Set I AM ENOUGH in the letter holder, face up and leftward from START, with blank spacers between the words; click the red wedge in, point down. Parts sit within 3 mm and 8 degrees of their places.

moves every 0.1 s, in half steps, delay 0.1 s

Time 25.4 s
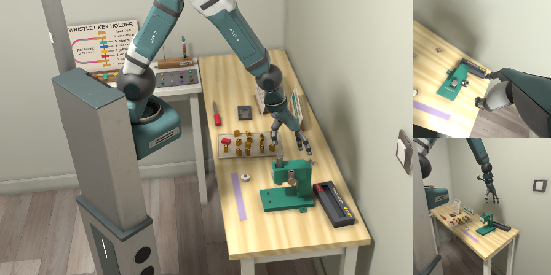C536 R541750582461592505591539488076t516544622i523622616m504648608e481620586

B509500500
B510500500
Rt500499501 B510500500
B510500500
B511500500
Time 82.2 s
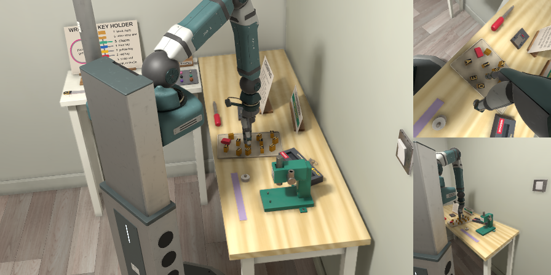C536 R522806659501580440499560580082t515538624i523623616m504648607e514660658

R490510501500518500500
R482504504500534500500t500499500
R472500505500552500500
R464500512500570500500
R457500519500584500500t500501500
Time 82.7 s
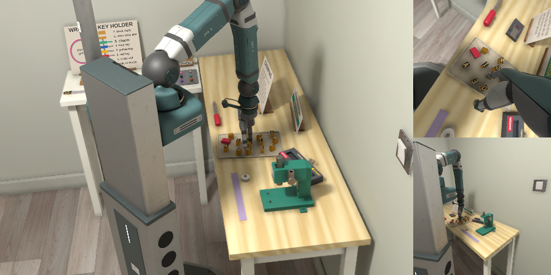C536 R517807660483580442523560577083t515538624i523623616m504648607e513660659

R458500529500590500500
R463500537500592500500
R470500541500594500500
R477500544500594500500t500499500
R486500549500594500500
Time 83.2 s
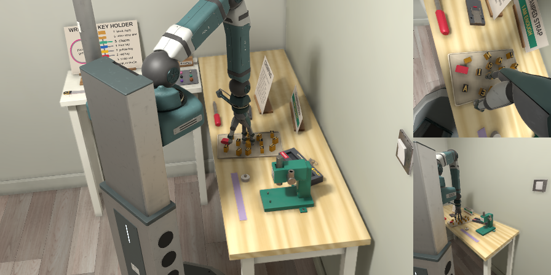C536 R506807670446580473571560535082t515539624i523623616m504648607e508660664

R492500551500590500500
R499500546500578500500
R504500534500564500500
R505500524500546500500t500501500
R506500515501528498500
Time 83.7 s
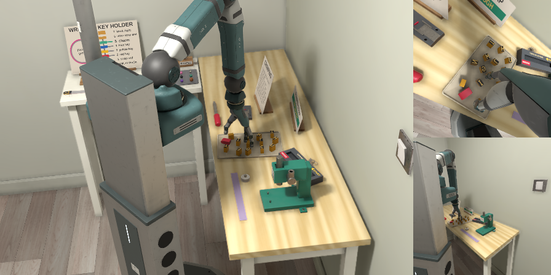C536 R505807683441580514577560481083t515538624i523623616m504648607e504660668

R503500506501512498500
hold
R498498499500500500500t500499500
hold
R499500497500496500500
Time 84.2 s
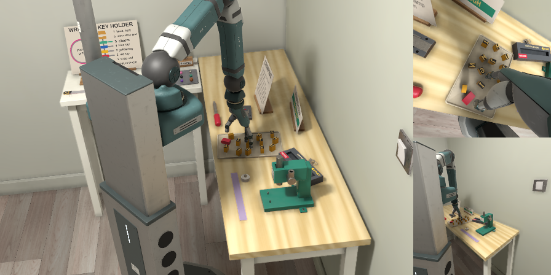C536 R505807684443580519576560475082t515538624i523623616m504648607e504660668

R499498490500480500500
R496494482500468500500
R496484486500474500500t500501500
R498474495500488500500
R501468498500492500500
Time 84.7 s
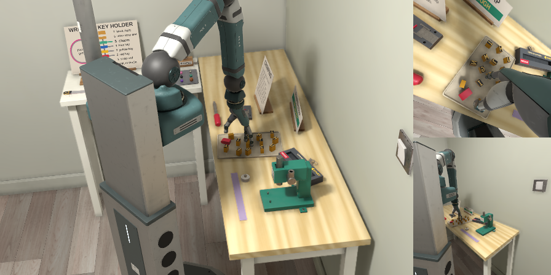C536 R504805681441580509579560488083t515538624i523623616m504648607e504657666

R501470498500486500500
R503482499500470500500t500499500
R507492499500450500500
R513498501499434502500
R521500500500424500500
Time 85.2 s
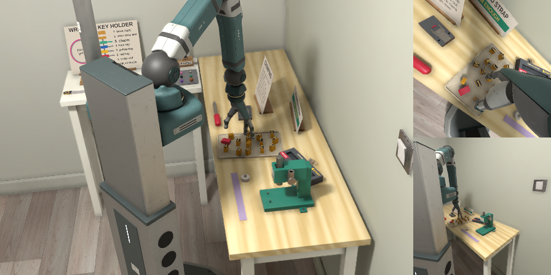C536 R505800680441580492579560511083t515538624i523623616m504648607e504654664

R527500501500420500500t500501500
R534500505500420500500
R536500509500424500500
R536500509500430500500
R528500507500448500500
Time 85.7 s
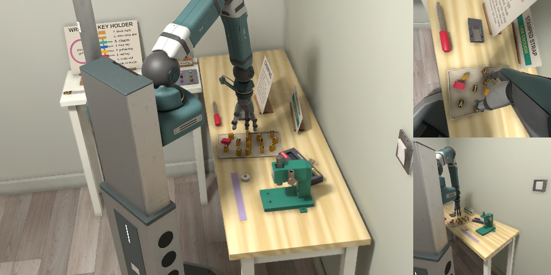C536 R514800680460580455554560559082t515538624i523623616m504648607e506656664

R518500505500468500500t500499500
R510500503500484500500
hold
hold
hold
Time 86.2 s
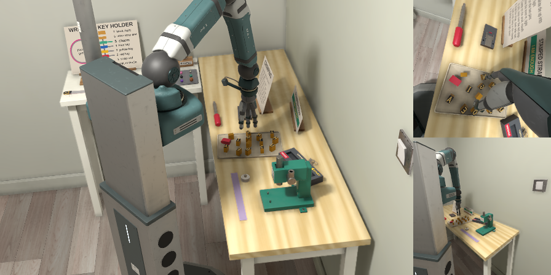C536 R518800681470580448540560569083t515538624i523623616m504648607e506657664

Rt500501500
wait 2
R489506496
R479512493t500499500
R479518493
R490524494
R497526498
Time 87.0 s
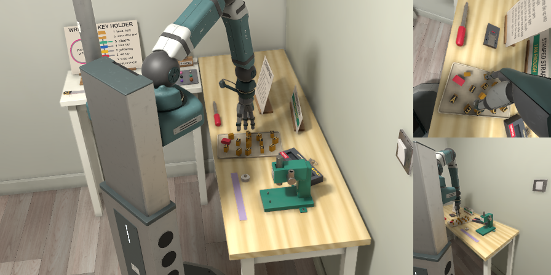C536 R515803680470580448540560569083t515538624i523623616m504648607e506660666

R498522499500502500500t500501500
R494516503500510500500
R491510508500522500500
R484504516500542500500
R476500523500562500500t500499500
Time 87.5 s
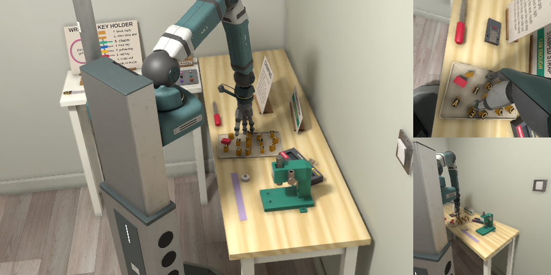C536 R513807681464580451547560564082t515538624i523623616m504648607e506663668

R472500533500576500500
R476500539500582500500
R482500545500586500500
R488500546500586500500t500501500
R495500545501580498500
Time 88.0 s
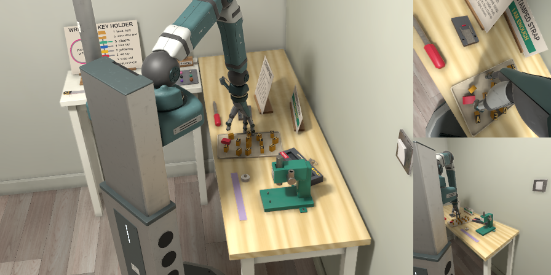C536 R506807692441580486578560517083t515538624i523623616m504648607e501663671

R501500539501572498500
R502500529500554500500
R504500518500534500500t500499500
R502500508500516500500
hold
